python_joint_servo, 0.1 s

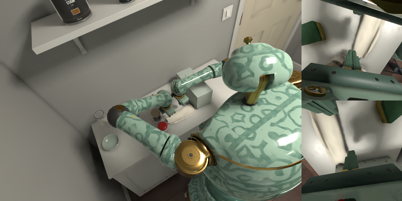R joints 79 11 -88 92 99 -116 29, 474 -14 59, 16 -12 -98, 99 3 16, 0. L joints 107 28 -122 111 93 -62 17, 459 96 61, 17 -12 -98, -99 -4 -16, 0. Torso joints 301. Base. Camera -72 360 936, 61 -20 -77, -52 -84 -19
right.servo_j([1.376, 0.183, -1.527, 1.607, 1.727, -2.029, 0.502])
right.gripper.move(0.000)
left.servo_j([1.869, 0.486, -2.136, 1.943, 1.617, -1.082, 0.290])
left.gripper.move(0.000)
torso.move(0.301)
base.move(0.000, 0.000, 0.000)

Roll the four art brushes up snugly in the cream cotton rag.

right.servo_j([1.372, 0.191, -1.513, 1.603, 1.767, -2.019, 0.517])
right.gripper.move(0.040)
left.servo_j([1.930, 0.559, -2.102, 1.967, 1.788, -1.105, 0.119])
left.gripper.move(0.005)
